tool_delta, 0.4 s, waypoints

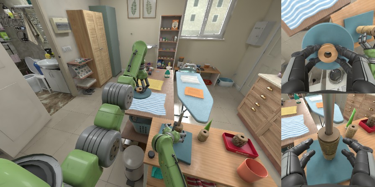R 229 583 431, 53 52 67, 79 0 -62, 78, tips 19 -47 147, 18 47 147, -18 47 146, -18 -46 146. L -3 370 600, 1 100 0, 75 -1 -66, 33, tips 19 24 146, 18 -26 146, -18 -25 146, -18 24 146. Camera 748, 0 56 83, 100 0 0

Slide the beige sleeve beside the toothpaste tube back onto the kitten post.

R485523457500500500502t500499500i500501500m500501500r500499500 L499500499500500500485t499468484i502545474m502544476r502458477
